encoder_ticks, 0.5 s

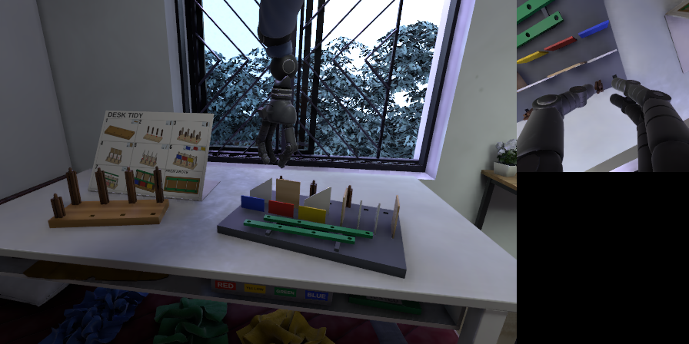R joints 105 36 -126 73 -66 22 64, 916 -391 147, -2 5 -100, 45 89 4, 27, tips 0 -26 177, 15 24 179, -15 24 178. Torso joints 728. Base. Camera 147 -626 367, 89 34 -31, 36 -93 1
3238,2462,619,2882,1295,2294,2779,27,0,-26,177,15,24,179,-15,24,178,728,0,0,2048

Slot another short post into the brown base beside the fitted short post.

3194,2461,643,2826,1301,2278,2748,27,0,-25,177,15,24,178,-15,24,178,727,0,0,2048
